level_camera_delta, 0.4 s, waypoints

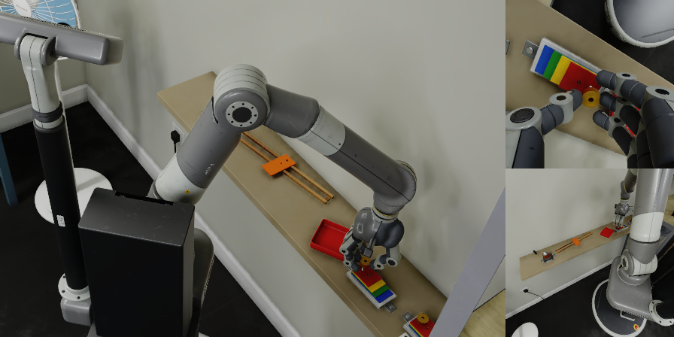R 376 1316 984, -2 100 2, -89 -2 45, 20, tips 0 -21 176, 30 16 176, 0 22 178, -30 16 177. Base. Camera 2268, 6 72 69, 100 -8 0

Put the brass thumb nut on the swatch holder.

R500506499500500500486t500506498i500501500m500489496r500500500 B500500500
